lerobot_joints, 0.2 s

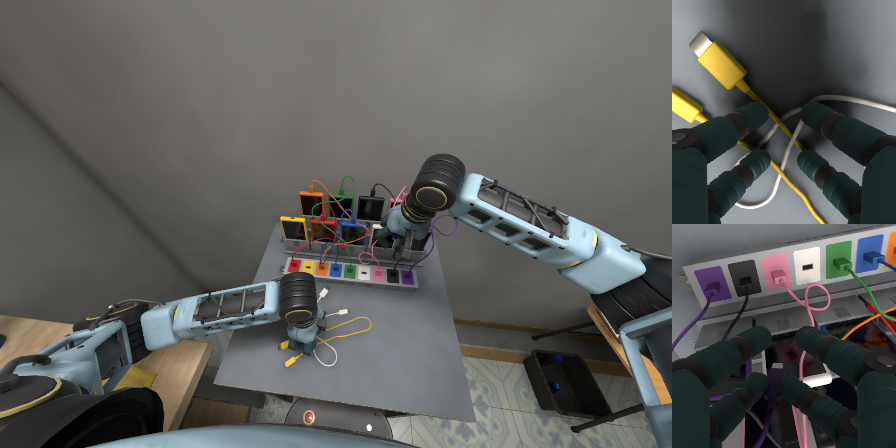R joints 72 37 -71 110 69 -91 -14, 480 -87 193, 23 11 -97, 12 98 14, 15, tips 19 -16 131, 19 15 131, -19 4 128, -19 -19 133. L joints 29 39 -68 127 41 -98 -117, 291 98 20, 0 0 -100, 98 -20 0, 20, tips 19 18 131, 19 -18 131, -19 -17 131, -19 18 131. Torso joints 745. Base. Camera 132 10 624, 66 8 -75, 13 -99 0
{"right_j1.pos": 71.8, "right_j2.pos": 37.4, "right_j3.pos": -71.1, "right_j4.pos": 110.4, "right_j5.pos": 68.6, "right_j6.pos": -91.1, "right_j7.pos": -13.6, "right_grip.pos": 13, "right_thumb_x.pos": 18.6, "right_thumb_y.pos": -15.5, "right_thumb_z.pos": 131.2, "right_index_x.pos": 18.6, "right_index_y.pos": 15.3, "right_index_z.pos": 131.1, "right_middle_x.pos": -18.6, "right_middle_y.pos": 3.7, "right_middle_z.pos": 128.1, "right_ring_x.pos": -18.6, "right_ring_y.pos": -18.9, "right_ring_z.pos": 132.7, "left_j1.pos": 29.3, "left_j2.pos": 38.7, "left_j3.pos": -68.4, "left_j4.pos": 126.8, "left_j5.pos": 41.3, "left_j6.pos": -98.3, "left_j7.pos": -116.5, "left_grip.pos": 17, "left_thumb_x.pos": 19.0, "left_thumb_y.pos": 18.1, "left_thumb_z.pos": 130.5, "left_index_x.pos": 18.6, "left_index_y.pos": -17.6, "left_index_z.pos": 130.8, "left_middle_x.pos": -18.6, "left_middle_y.pos": -17.2, "left_middle_z.pos": 131.5, "left_ring_x.pos": -18.6, "left_ring_y.pos": 17.5, "left_ring_z.pos": 130.9, "t1.pos": 745.3, "forward.pos": 0.0, "left.pos": 0.0, "turn_left.pos": 0.0}

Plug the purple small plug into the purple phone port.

{"right_j1.pos": 76.5, "right_j2.pos": 37.0, "right_j3.pos": -76.0, "right_j4.pos": 105.4, "right_j5.pos": 61.1, "right_j6.pos": -93.5, "right_j7.pos": -26.5, "right_grip.pos": 13, "right_thumb_x.pos": 18.6, "right_thumb_y.pos": -15.5, "right_thumb_z.pos": 131.3, "right_index_x.pos": 18.6, "right_index_y.pos": 15.2, "right_index_z.pos": 131.1, "right_middle_x.pos": -18.6, "right_middle_y.pos": -11.8, "right_middle_z.pos": 119.5, "right_ring_x.pos": -18.6, "right_ring_y.pos": 0.8, "right_ring_z.pos": 125.3, "left_j1.pos": 29.3, "left_j2.pos": 38.7, "left_j3.pos": -68.5, "left_j4.pos": 126.8, "left_j5.pos": 41.2, "left_j6.pos": -98.3, "left_j7.pos": -116.5, "left_grip.pos": 17, "left_thumb_x.pos": 18.5, "left_thumb_y.pos": 17.6, "left_thumb_z.pos": 130.9, "left_index_x.pos": 18.6, "left_index_y.pos": -17.6, "left_index_z.pos": 130.9, "left_middle_x.pos": -18.6, "left_middle_y.pos": -18.3, "left_middle_z.pos": 131.4, "left_ring_x.pos": -18.6, "left_ring_y.pos": 17.4, "left_ring_z.pos": 131.0, "t1.pos": 745.2, "forward.pos": 0.0, "left.pos": 0.0, "turn_left.pos": 0.0}
